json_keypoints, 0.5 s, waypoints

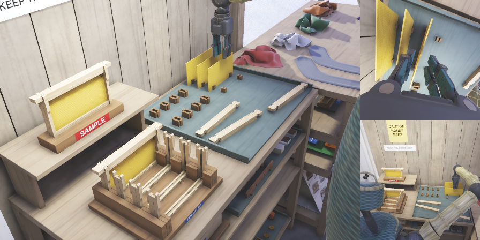R 828 -530 1010, 0 -1 -100, -100 -1 0, 34. Base. Camera 83 707 1614, 53 -65 -55, -80 -60 -5
{"arm": {"points": [828.6, -529.4, 1129.9, 855.1, -530.2, 1009.8, 801.4, -530.6, 1010.0]}, "base": [0.0, 0.0, 0.000]}

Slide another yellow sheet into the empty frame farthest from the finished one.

{"arm": {"points": [827.2, -529.5, 1090.2, 853.5, -530.1, 970.1, 799.7, -530.9, 970.3]}, "base": [-0.1, 0.0, 0.000]}
